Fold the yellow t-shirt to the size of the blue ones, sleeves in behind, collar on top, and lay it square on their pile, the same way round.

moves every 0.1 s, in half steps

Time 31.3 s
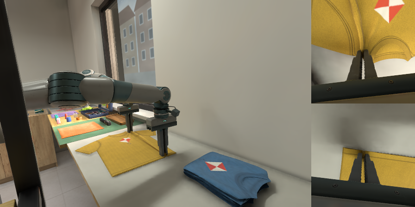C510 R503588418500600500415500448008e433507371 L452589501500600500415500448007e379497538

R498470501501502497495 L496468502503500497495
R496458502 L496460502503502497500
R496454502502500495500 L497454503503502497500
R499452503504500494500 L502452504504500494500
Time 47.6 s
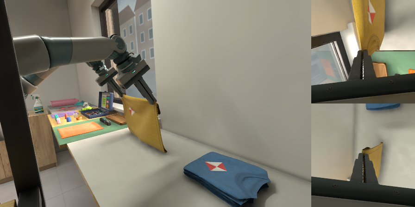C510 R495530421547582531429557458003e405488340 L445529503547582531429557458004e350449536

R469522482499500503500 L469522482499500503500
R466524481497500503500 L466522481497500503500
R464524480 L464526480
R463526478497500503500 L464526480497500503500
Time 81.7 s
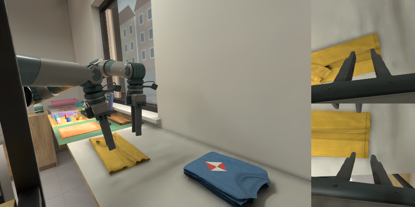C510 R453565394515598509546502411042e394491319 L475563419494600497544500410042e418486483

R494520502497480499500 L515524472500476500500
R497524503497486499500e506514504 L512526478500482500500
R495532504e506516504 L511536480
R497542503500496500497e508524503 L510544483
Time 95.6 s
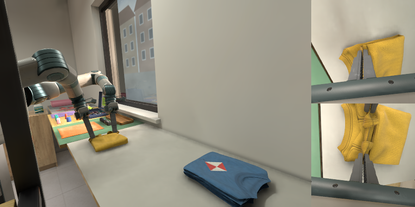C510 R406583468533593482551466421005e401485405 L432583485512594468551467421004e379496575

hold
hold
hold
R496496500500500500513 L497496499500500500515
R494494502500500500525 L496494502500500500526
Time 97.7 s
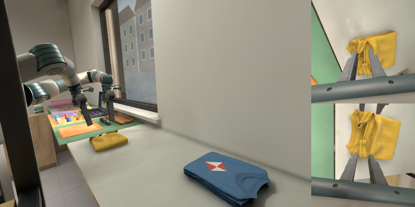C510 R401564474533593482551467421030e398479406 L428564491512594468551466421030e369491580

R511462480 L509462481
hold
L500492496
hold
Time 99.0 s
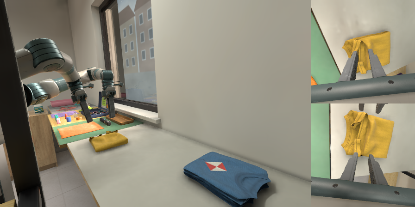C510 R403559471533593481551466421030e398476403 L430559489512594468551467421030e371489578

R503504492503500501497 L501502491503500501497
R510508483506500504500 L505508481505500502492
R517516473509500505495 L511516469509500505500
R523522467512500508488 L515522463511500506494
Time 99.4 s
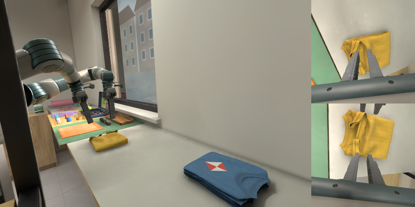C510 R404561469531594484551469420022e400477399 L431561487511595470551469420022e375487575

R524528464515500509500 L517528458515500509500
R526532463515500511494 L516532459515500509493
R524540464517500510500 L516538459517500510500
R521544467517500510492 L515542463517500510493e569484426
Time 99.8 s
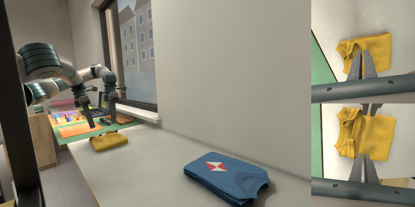C510 R409567463525597493553480417000e405483387 L434567480505598480553480417000e385484565

R518548471518500512500 L514546466518500512500
R515550474518500512500 L514548471517500510500
R512552478515502511500 L511552478516500508500
R508552484515500509500 L508552484514500507500
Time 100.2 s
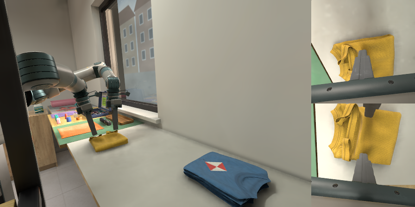C510 R412576459519598502554492416000e408492376 L437576475498599489553492416000e396483553

R505550487512500508500 L505550487512500508500
R503548490511500506500 L503546490511500506500
R501542493509500505500 L501542493509500505500
R498536496508500503500 L498534496508500503500
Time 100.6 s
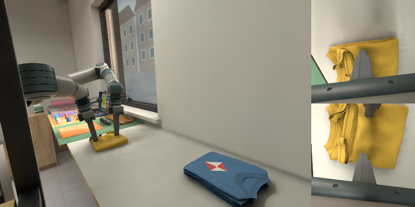C510 R413583458515599508554498416000e410500370 L437583474495600495554498416000e402485546

R494522502 L495522504
R487510512503500501500 L489510511
R484502519 L485502517
R481500523 L482500520
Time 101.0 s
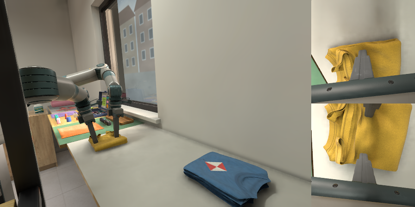C510 R412586460514599510554501416000e410502370 L436586476494600497554500416000e402487546

R481500523 L481500523
R483498522 L481500523
R482498525 L482500525e486498519
R482498525 L480500525
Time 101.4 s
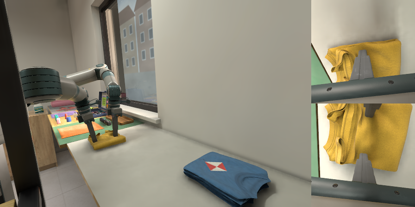C510 R409586464514599510554501416000e410502374 L434586480494600497554500416000e399487550

R480500525 L478500526
R480500525 L478500526e484518528
R478500526 L480500525e484526530
R478500526 L478500526e483532533
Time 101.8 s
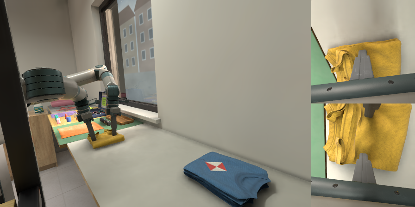C510 R406586468514599510554501416000e410503379 L430586484494600497554500416000e396488555

R478500526 L478500526e482522529
R478502526 L477502529
R479500528 L479500528
R477500529 L479500528
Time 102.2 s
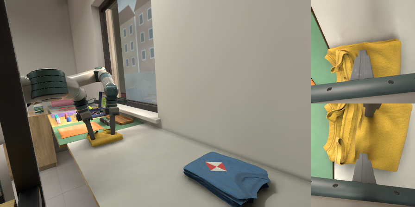C510 R403586473514599510554500416000e409503384 L427586489494600497554500416000e392491561

R477498529 L478500531
R477498529 L477498529
R479496528 L477496529
R480494525 L480494525
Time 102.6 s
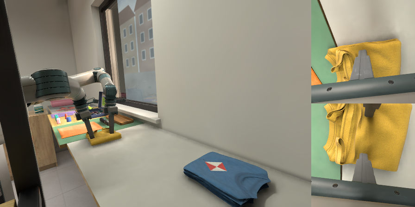C510 R400586478514599509554500416000e409503390 L424586494494600496554500416000e388492565

R481488523 L481488523
R484480519 L484480519
R487472516 L486472514
R491468510 L491468510
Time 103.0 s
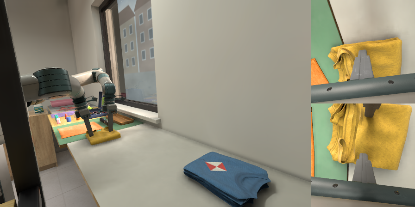C510 R398583481514599510554501416000e408501394 L422583497494600497554500416000e384492569

R495466504 L493466505
R497468499 L497466499
R498468496 L498466496
R498468496 L498468496
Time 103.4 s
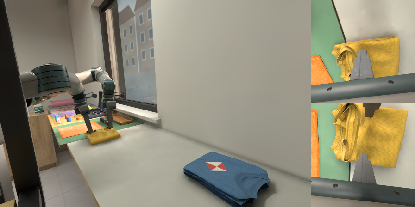C510 R397578482514599510554501416000e407498394 L422578498494600497554500416000e382490570

R500468496 L500470496e500482494
R500470496 L500470494
R503470492 L501470493
R503472490 L503470490
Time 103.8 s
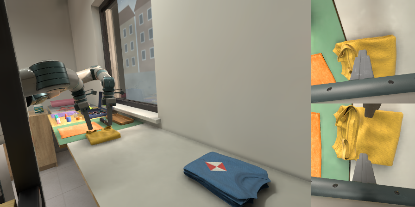C510 R398573481514599510554501416000e407496393 L422573497494600497554500416000e382487569

R501480491
hold
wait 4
R499498498
R500498500
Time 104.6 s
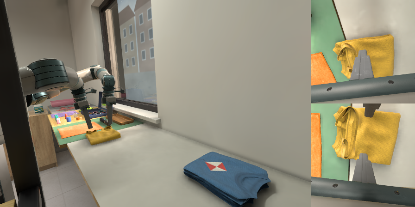C510 R398572480514599510554501416000e407494392 L422572496494600497554501416000e382486569

hold
hold
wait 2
R498498496 L498496496
L500496496 B500499502
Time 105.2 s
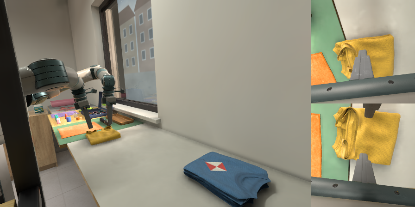C510 R398572481514599510554501416000e407494392 L422572496494600497554501416000e382486569

R500498494500502500500 L501496493 B500499503
R500498494 L501498493500502500500 B501499504
R501498493500504500500 L503498490 B501499505
R503498492 L504498490500504500500 B501498507
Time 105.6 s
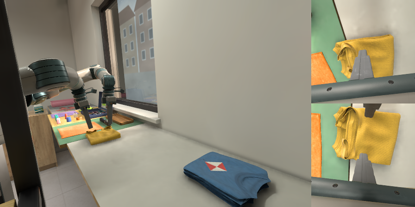C510 R398572481514599510554501416000e408494392 L423571497494600497554501416000e382485568

R503498490500504500500 L505498487500504500500 B500498508
R504496488500504500500 L504496483500504500500 B501498509
R503498486500506500500 L506498482500506500500 B501497510
R505498485500506500500 L508498482500506500500 B501497512
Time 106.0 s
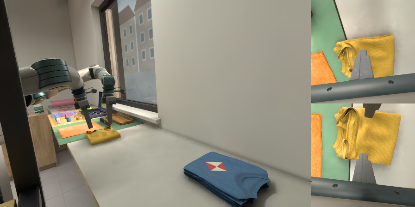C510 R398571481514599510554501416000e409494393 L422571497494600497554501416000e380485568

R507498484500506500500 L511498478500506500500 B501497513
R507498484500506500500 L511496478500506500500 B502496514
R508498484500506500500 L512498476500506500500 B502496515
R509498479502508499500 L511498474500508500500 B501496516
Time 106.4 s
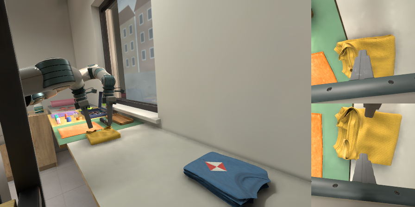C510 R398571481514599510555501416000e412494394 L422571498493600497555501416000e378484567

R509498479502508499500 L513498473500508500500 B501495516
R507498480500508500500 L513498473499510498500 B502495517
R508498477500510500500e502490484 L516498470501510497500 B502495518
R512500478500510500500e502492484 L518498469500510500500 B502495519
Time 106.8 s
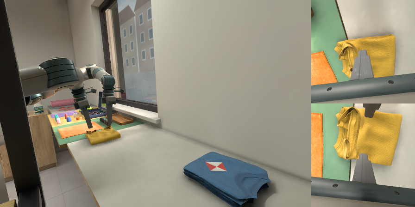C510 R398571482514599510555501416000e415493395 L422571498494600496555501416000e376484566

R512498476499510498500e503492481 L515498468500510500500 B502495520
R511498474500510500500 L516498465500510500500 B502495521
R511498474500510500500 L516498465500510500500 B502494522
R511498474500510500500 L518498465500510500500 B502494522
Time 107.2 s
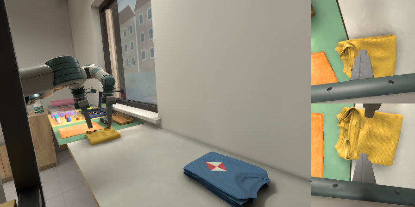C510 R397572482514599510555501417000e418492397 L421572499493600497555501417000e373483564

R513498473500512500500 L520498464500510500500 B502494523
R515498472500512500500 L520498464499512498500 B503494523
R513498473500512500500 L519498462499512498500e534494467 B503494524
R514498471500512500500 L521498461500512500500 B502494524
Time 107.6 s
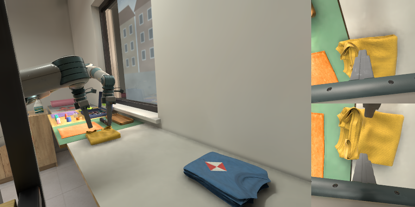C510 R397572483514599510556501417000e423492400 L421571499494600496556501417000e369483562

R514498471500512500500 L521498461500512500500 B502493524
R513496469500512500500 L520496459500512500500 B503493525
R516498470500512500500 L522498459500512500500 B503493525
R516498470500512500500 L523498460500512500500 B502494525
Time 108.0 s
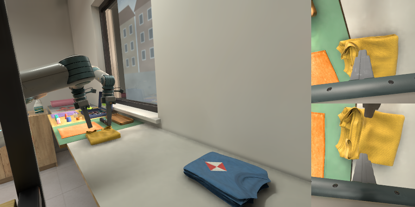C510 R397571483513599510556501417000e427492402 L420571500493600496556501417000e366482559

R514498471499512498500 L523498460499512498500 B502494525
R514498471499512498500 L520496459499512498500 B503493525
R514498471500512500500 L522498459501512497500 B503493525
R518500469500512500500 L524498458502512499500 B502494525
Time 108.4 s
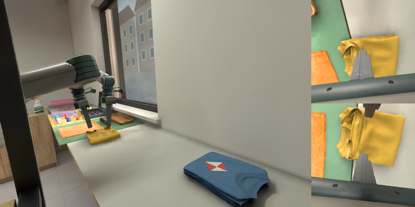C510 R397571484514598510557501418000e432491406 L420571500494600496557500418000e363482557

R516500470500512500500 L522500459500512500500 B502494524
R514498471500512500500 L521498461500512500500 B503493524
R514498471500512500500 L521498461500512500500 B503493524
R516498470500512500500 L523498460500512500500 B502494524
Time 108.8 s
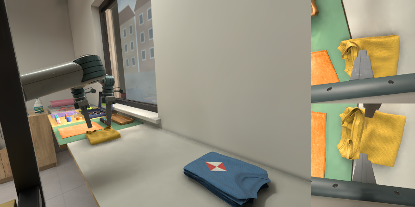C510 R396572484514599511557501418000e436491409 L420571500494600497557501418000e361482555

R516498472500512500500 L521498461500512500500 B502494524
R513498473500512500500 L520498464500512500500 B502494523
R513498473500512500500 L520498464500512500500 B502494522
R515498472500512500500 L520498464500510500500 B502494522
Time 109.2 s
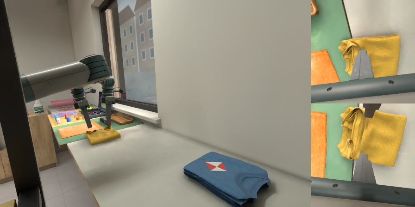C510 R396572484514599511557501418000e440490413 L419572501493600496557501418000e358483552

R514498475500510500500 L520498466499510498500e529498475 B503494521
R512498476500510500500 L519498466499510498500e529498475 B502495520
R512498476500510500500 L518498469500510500500 B502495520
R510498477500510500500 L516496470500510500500 B502495519
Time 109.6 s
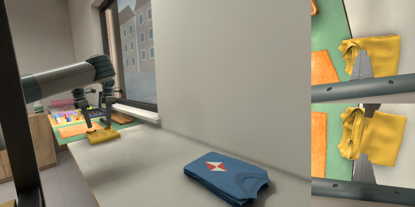C510 R396572484513599511557501418000e443490416 L419572501493600496557501418000e356482550

R511498478500510500500 L516496470502510499500 B502495518
R511500478500508500500 L516498472502508499500 B501496517
R511498478500508500500 L515500472500508500500 B502496516
R509498481500508500500 L514498475500508500500 B502496515
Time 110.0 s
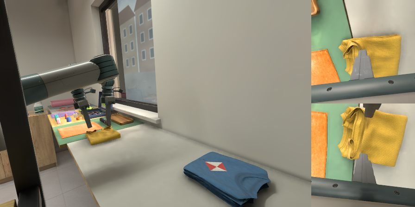C510 R396571484513599511557501418000e446490419 L419571501493600497557501418000e354482548

R508498484 L512498478 B501496514
R508500484500506500500 L512498478500506500500 B501496513
R507498484499506498500 L509498479499506498500 B501497512
R507498486499506498500 L509498481499506498500 B501497511
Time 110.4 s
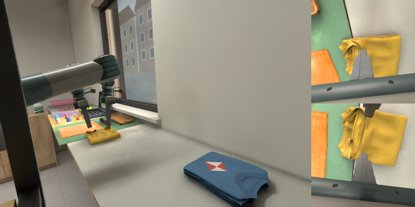C510 R396571484513598511557501418000e448490421 L419571501493600497557501418000e353483546

R506498489500506500500 L508500484500506500500 B501497510
R504498490 L507498486500504500500 B501498508
R504498490500504500500 L507498486500504500500 B501498507
R503498490 L504498490 B501498506
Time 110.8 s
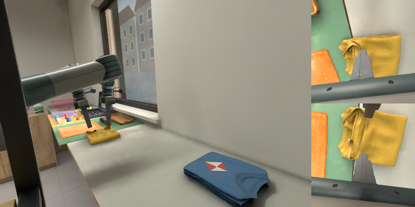C510 R396571484513599511557501418000e449490423 L419571501493600496557501418000e352483546

R501498493 L503498490 B500499505
R501498493500502500500 L503498492500502500500 B500500503
B500499502
L500498496
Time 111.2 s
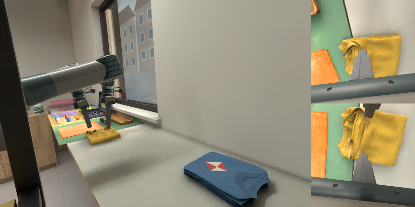C510 R395571484514598510557501418000e450489424 L419571501494600496557501418000e352483545

R501500497
hold
hold
hold
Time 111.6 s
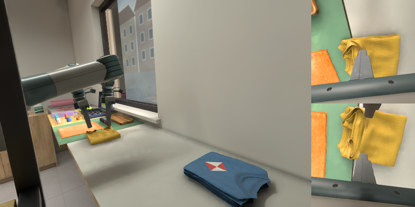C510 R396572484514599510557501418000e450490424 L419571501493600496557501418000e352483545

R518492465499512507510 L493494505499498498510
R539486432496524512500 L489490511501496497508
R554482406496532517500 L487486516500494496500
R555482402495534519504 L486486519500494496504
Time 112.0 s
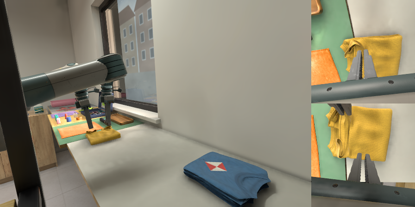C510 R402570474508599508546503411014e455490413 L418570503495600496559500419006e350482546

R548484411496536521500e546514380 L485486521500492496500
R539488428495536519500e538512392 L483484522500492496503
R528490447496538517500e523508419 L483484522500492496500
R519494462496540512504 L482484520498494496500
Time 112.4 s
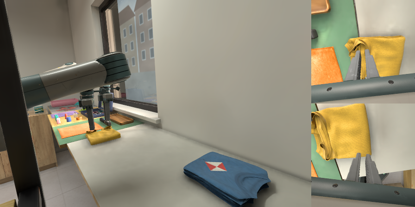C510 R408568463499600506529506404014e462492395 L416568506498600496562498422013e345481549

R515494472497544510500 L484484519498492496500
R513496479499546507500 L484484519500492496506
R515496483498546505500 L485486517500492496500
R514496486498546505504 L485486517500492496504
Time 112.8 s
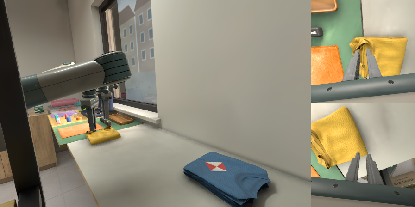C510 R411567459496600505503505400018e463492388 L414566509500600496565497424019e340480552

R514496488500546504500 L486486514498490496500
R513496490500546504500 L487484512498486496508
R513496490500546504500e503498475 L487484510498482496500
R514496492500546504504e500492478 L485484506497478499508
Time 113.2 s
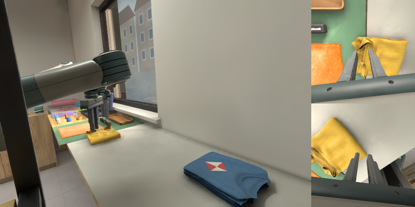C510 R413567457494600506477504403022e464492383 L412564512503600495571494429031e336478554

R515496494500548504500 L484486504496474500500
R515496494500548504500 L483486505496472500508
R514498497500546504500 L482486503496472500500
R512498497500546504503 L481484501496472500508
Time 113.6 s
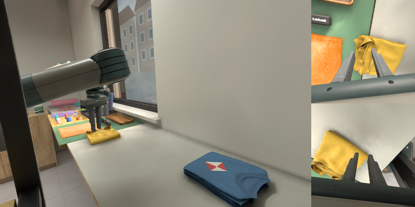C510 R416567456493599508449503414029e464491379 L409561513504600493582493443055e332477555

R511498500500546504500 L480484499496472500500
R511498500500546504500 L480486499494472500509
R511498500500546504500 L481488497494472500500
R512498502500546504504 L481488497494470502508
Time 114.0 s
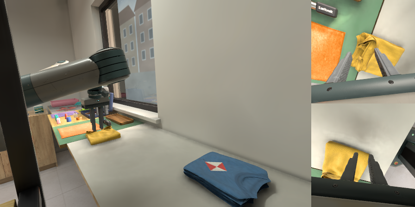C510 R418567456492599509428501431033e464491377 L406559513505599491590491457072e328476557

R510498503500546504500e500494489 L481488497496470502500
R510498503500546504500 L483490496496470500508
R508496503500548504500 L484492493496472500500e486488502
R506498504498548505500 L486494493496472500505
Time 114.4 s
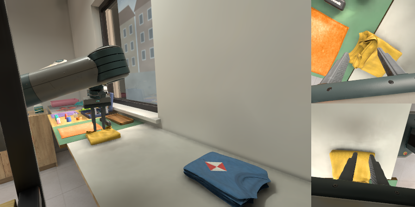C510 R420566457492599511412498453033e464490375 L404558512507599489596490473085e325474557

R507498506499548507500 L488496492496470502500
R506500504499546507500 L491496493494470502505
R506502504499546507500 L491498493495470504500
R504502505497546508500 L491498493495470504504
